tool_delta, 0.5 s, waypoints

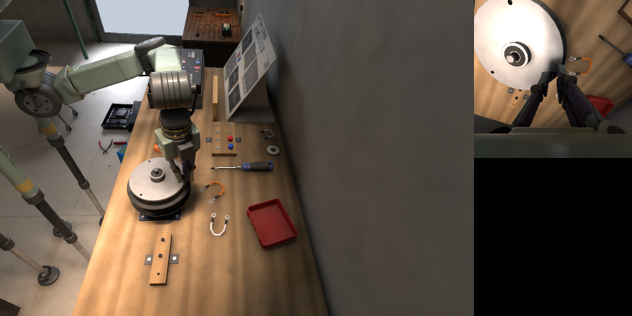R -103 516 418, 0 100 0, 84 0 55, 14. Camera 636, 5 73 68, 100 -7 0

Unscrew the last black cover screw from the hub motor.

R502505500500500411493
